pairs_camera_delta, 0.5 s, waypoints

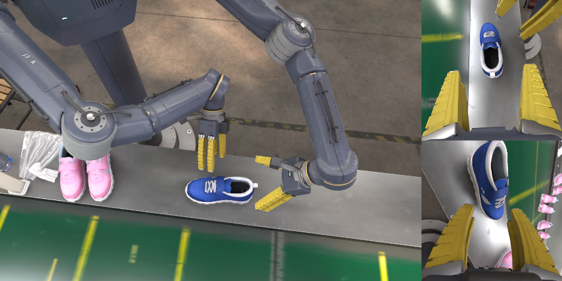R 5 66 895, 0 90 44, -39 40 -83, 71. L 142 127 842, -64 27 72, 7 -91 40, 110. Camera 952, 0 -40 -91

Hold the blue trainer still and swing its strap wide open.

R: position x=-1 y=+20 z=+13 grip=-1 | L: position x=-49 y=+21 z=+57 rotation rx=+0.0 ry=-0.2 rz=-0.5 grip=-20
